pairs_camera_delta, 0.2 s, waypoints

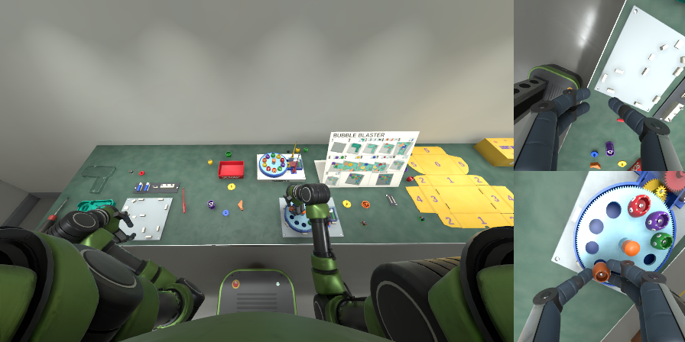R 163 170 798, 2 61 79, 58 64 -51, 18, tips 0 -17 145, 12 18 146, -12 18 146. L -479 223 643, 0 58 82, -34 -77 55, 25, tips 0 22 146, 12 -21 147, -12 -21 147. Base. Head 0 54. Camera 1565, 0 -58 -81

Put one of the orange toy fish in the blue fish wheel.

R: position x=+1 y=+8 z=+12 rotation rx=+0.4 ry=+0.0 rz=+0.0 grip=-15 thumb thumb_x=+0 thumb_y=+5 thumb_z=-2 index index_x=+0 index_y=-4 index_z=-1 middle middle_x=+0 middle_y=-4 middle_z=-1 | L: position x=+0 y=+0 z=+0 grip=+1 thumb thumb_x=+0 thumb_y=+0 thumb_z=+0 index index_x=+0 index_y=+0 index_z=+0 middle middle_x=+0 middle_y=-1 middle_z=+0 | base forward=+0 left=+0 turn_left=+0.0
